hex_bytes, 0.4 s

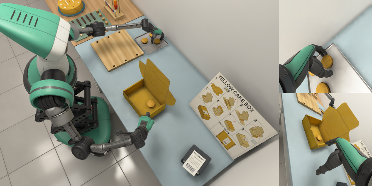R 25 1055 373, 17 98 11, 20 -14 97, 96, tips 15 -12 123, 23 104 125, 6 106 125, -10 40 66, -21 39 60. L 132 1179 1125, -1 100 0, -88 -1 -47, 63, tips 15 -7 125, 24 -85 125, 7 -85 125, -10 -40 66, -22 -39 59. Base. Camera 1965, 0 88 48, 100 1 0

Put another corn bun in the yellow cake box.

8008008008008008000008008008008008008008008008008008008008008008007FB80D85A8008008007B68017B98008008548007FF84F801800800800800800800800800800
